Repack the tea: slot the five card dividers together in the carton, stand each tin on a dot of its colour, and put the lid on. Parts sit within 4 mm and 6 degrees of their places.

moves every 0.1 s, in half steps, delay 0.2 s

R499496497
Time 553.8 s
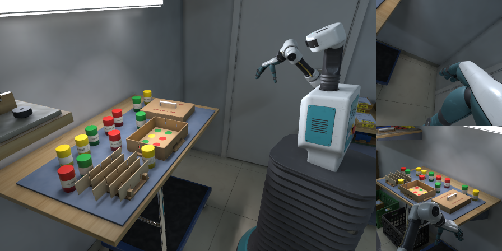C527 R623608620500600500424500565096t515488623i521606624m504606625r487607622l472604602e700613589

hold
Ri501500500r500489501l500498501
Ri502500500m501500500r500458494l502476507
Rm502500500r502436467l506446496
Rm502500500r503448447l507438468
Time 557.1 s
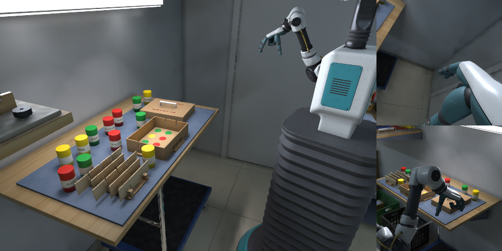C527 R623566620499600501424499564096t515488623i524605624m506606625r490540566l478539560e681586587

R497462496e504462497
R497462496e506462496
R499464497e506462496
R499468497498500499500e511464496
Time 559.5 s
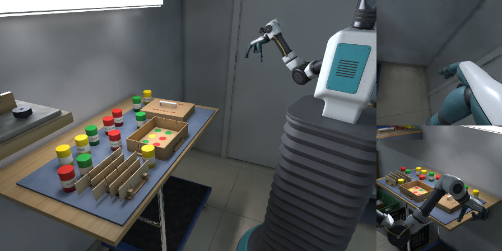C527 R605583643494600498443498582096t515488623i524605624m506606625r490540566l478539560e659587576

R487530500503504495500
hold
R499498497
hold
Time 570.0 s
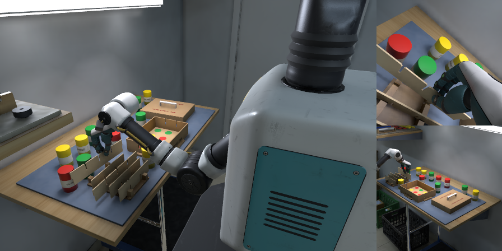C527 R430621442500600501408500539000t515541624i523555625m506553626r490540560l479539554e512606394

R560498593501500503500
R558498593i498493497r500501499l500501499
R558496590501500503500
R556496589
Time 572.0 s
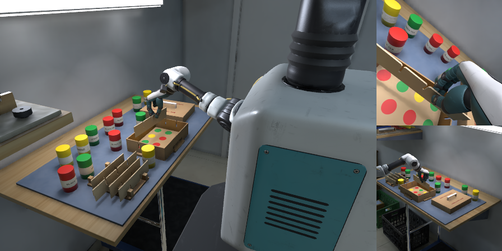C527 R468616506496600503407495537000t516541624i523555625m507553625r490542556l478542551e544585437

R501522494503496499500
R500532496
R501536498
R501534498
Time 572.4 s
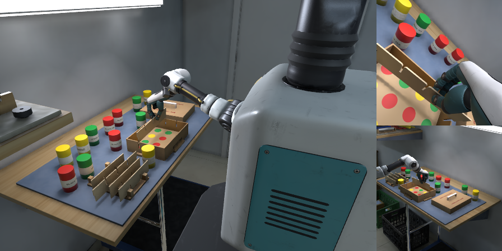C527 R469619506497600508405495529000t515541624i523555625m505553625r490543556l478542551e545586437

R501524494
R500514491
R499510493
R500514496
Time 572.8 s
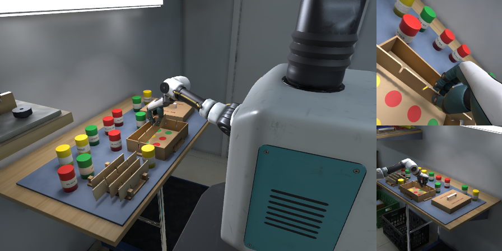C527 R469627506497600508405495529000t515541624i523555625m505553625r490543556l478542551e544588435

R504520502495500502500
R504522505491500504500
R503518504
R503512499497500501500
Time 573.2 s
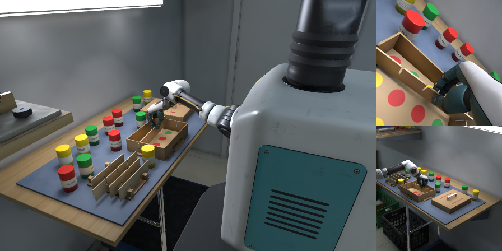C527 R469630505497600507405495529000t515541624i523555625m505553625r490543556l478542551e544589434

hold
R500498496
hold
hold
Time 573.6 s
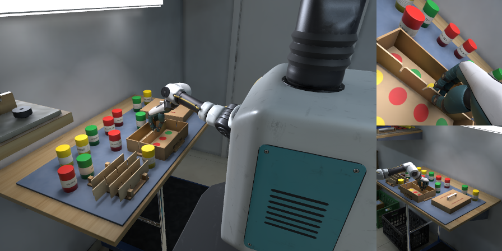C527 R469634506496600503405495530000t515541624i523555625m505553625r490543556l478542551e542588435

Rt500510496i500495498m500494497
Rt500503499i500498499m500498499
Rt500499500i500501500m500501500
Rt500497500i500504500m500503500
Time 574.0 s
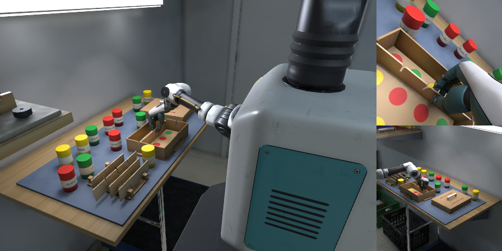C527 R469634506496600503405495530000t515540624i524555625m506553625r490543556l478542551e542588435

R502496496t500495500i500505500m500505500
R502490496t500488500i500512500m500512500r500498503l500498504
R502468496t500490500i500508500m500510500r500497504l500499503
R501446494t500494500r500498506l501498506
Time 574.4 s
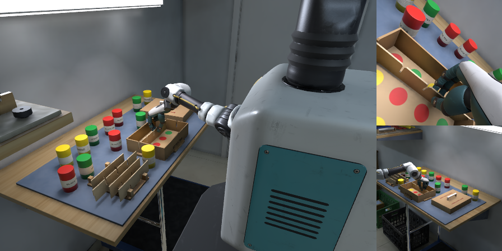C527 R469634506496600503405495530007t515536625i524559625m506557625r490543556l478542551e542588435

R496428482m501502500l501500503
R491428464500502500500r500500503l500500503
R480452434r500500502l500500502
R473486408498504499500r500500502
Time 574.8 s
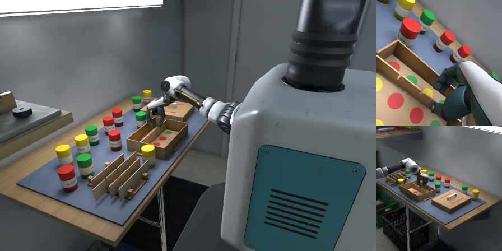C527 R468624504496600504405495530023t515528625i524566625m506566625r490540562l478540556e545587436

R468504392496504498500r500500502
R466506391497504496500r500500502l501500501
R465504392499504497500
R467504393498504499500
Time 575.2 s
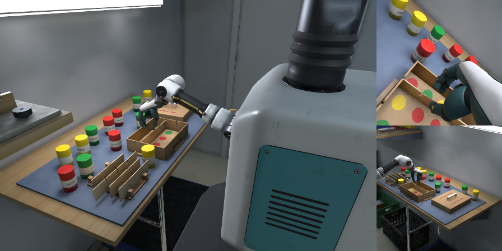C527 R463621486497600503405496532023t515528625i524566625m506566625r490540565l478540558e549593432

R467506393498504499500l500499501
R468506392
R466504391497502496500
R467504393497504496500
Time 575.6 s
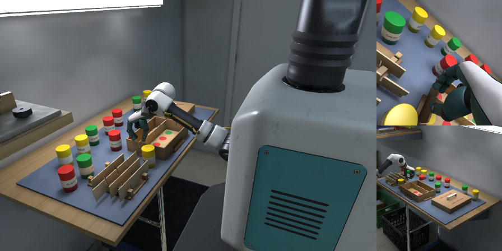C527 R456622464498600502406497535023t515528625i524566625m506566625r490540566l479539559e545603421

R465504392
R468506396499504497500
R473504412
R479502431499502497500
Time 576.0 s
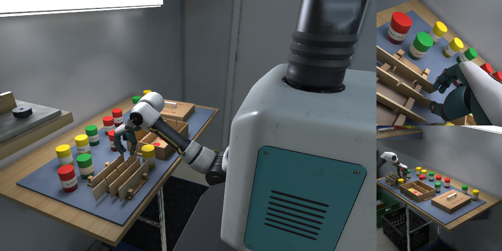C527 R448624443499600501407499537023t515528625i524566625m506566625r490540566l478539560e533613401

R489500461
R497498485
hold
hold
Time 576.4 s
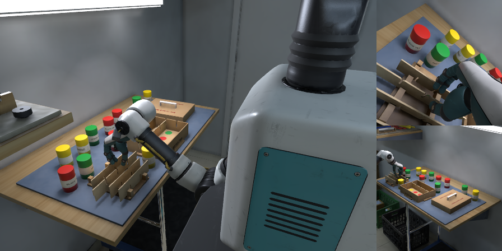C527 R445625431501600500408500539023t515528625i524566625m506566625r490540566l478539560e525615385

hold
hold
hold
R499498497
R499498497
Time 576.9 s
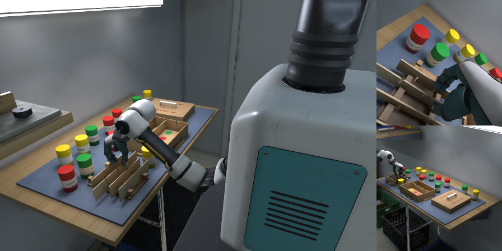C527 R445625431501600500408501539023t515528625i524566625m506566625r490540566l478539560e525615385

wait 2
R501510498t500506499i500496500m500496500
R501524498499500502500t500506499
R504532497t500505500i500496500m500495500
R504526497t500503500i500496500m500495500
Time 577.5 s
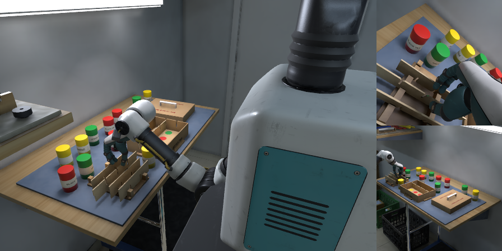C527 R445626431501600500408500539021t515529624i524565625m507565625r490540566l478539560e525615385

R502514496t500503500i500496500m500495500
Rt500504500i500496500m500495500
Ri500496500m500495500
Rt500503500i500496500m500495500
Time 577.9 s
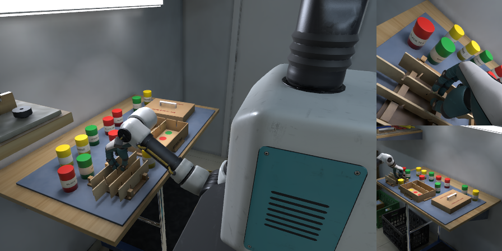C527 R445631431500600500408500539009t515535624i524560625m507558625r490540566l478539560e528617384

Rt500504500i500496500m500495500
Rt500502500i500495500m500499500
Rt500499500i500495500
R501498498t500505498i499499499m499497498
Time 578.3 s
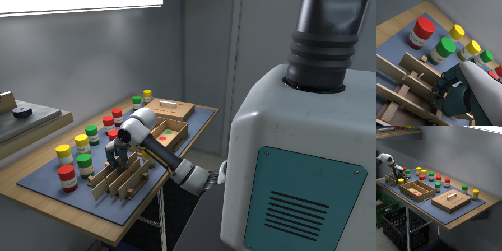C527 R445632431500600500408500539002t515538624i524555625m507553626r490540566l478539560e528617384

Rt501512496i499498498m499494497r500500497l501500498
Rt502516494i498497497m499493496
Ri499495498r500500497l501501497
R501482498t501513495m500493497r500500497l501500497
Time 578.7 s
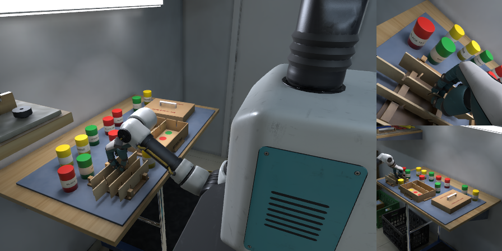C527 R445632431500600500408500539000t515538624i523553625m506553625r490540565l479539559e528617384

R501458498t501512496m500492497
R504432509r500500497l500500498
R515414528m499492496r500500497l500500498
R528414550502500501500
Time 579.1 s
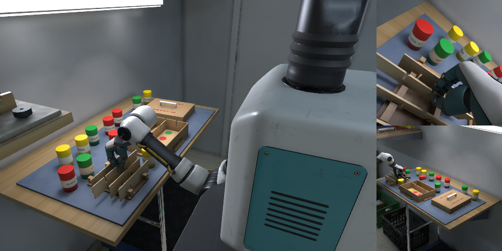C527 R445629431500600500408500539000t515540624i524553625m507553625r490540561l479539556e527616385

R541424570r500501497l500501498
R549444585501502503500
R554468592
R555486595r500501499l500501499
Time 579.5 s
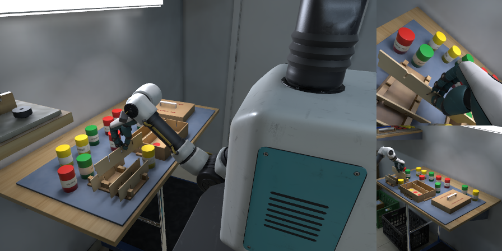C527 R450613441499600501408499539000t515539624i524554625m507552625r490540558l479539553e528612400

R556494598501500503500
R556494598
R556496598r500501499l500501499
R554496597501500503500
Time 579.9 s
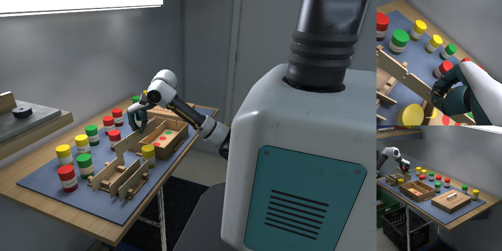C527 R461609461498600501408498539000t515539624i524554625m507552625r490541557l478541552e548601424

R555496600
R555496600
R554498597501502503500
R544514576
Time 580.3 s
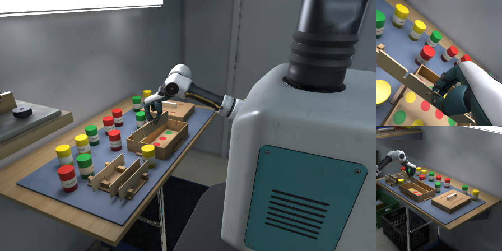C527 R472609481497600501408497539000t515539624i524554625m507552625r490542556l478542551e566584438

R526538542502500501500
R509544513
R500524500
hold
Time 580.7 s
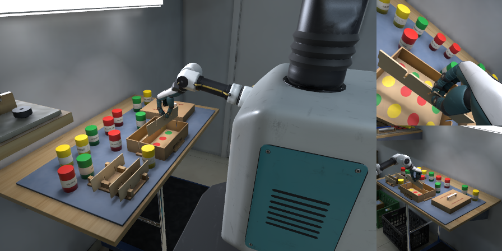C527 R481613497496600501408496540000t515539624i524554625m507552625r490542556l478542551e571575442

hold
hold
R501504494507490499500
R500514491512482499500
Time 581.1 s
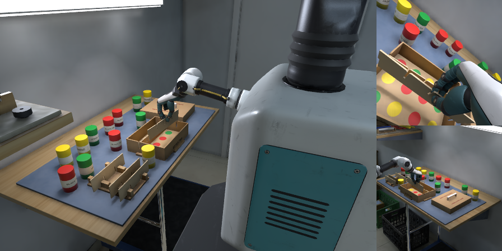C527 R481616497496600502408496539000t515539624i524554625m507552625r490542556l478542551e570577441

R499526493512486499500
R498534495
R500538496
R499536497
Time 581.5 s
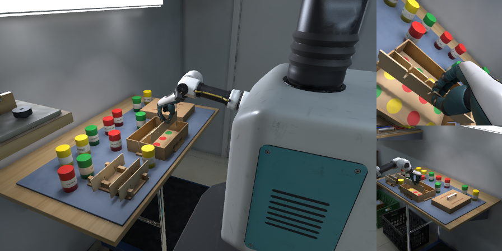C527 R481619497496600507405494532000t515539624i524554625m507552625r490542556l478542551e571579440

R500526496
R498514495
R499512493
R500514496499500502500
